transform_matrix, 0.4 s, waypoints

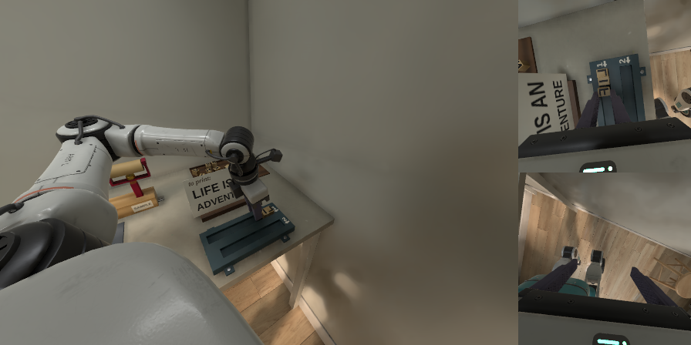R 273 -182 226, 0 0 -100, 0 -100 0, 128. L 391 342 54, 24 7 -97, -23 -97 -12, 27. Base. Head 45 34. Camera 132 63 455, 58 59 -56, 71 -70 0
right matrix: 1.000 -0.001 -0.001 0.273 -0.001 -1.000 0.001 -0.182 -0.001 -0.001 -1.000 0.226; gripper: 0.128
left matrix: 0.945 -0.227 0.235 0.391 -0.249 -0.966 0.067 0.342 0.212 -0.122 -0.970 0.054; gripper: 0.027
base: 0.000 0.000 0.000
head: 0.791 0.590

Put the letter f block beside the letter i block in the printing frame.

right matrix: 1.000 -0.001 -0.001 0.273 -0.001 -1.000 0.000 -0.182 -0.001 0.000 -1.000 0.226
left matrix: 0.950 -0.223 0.219 0.391 -0.225 -0.974 -0.014 0.341 0.217 -0.036 -0.976 0.040; gripper: 0.000
head: 0.789 0.589
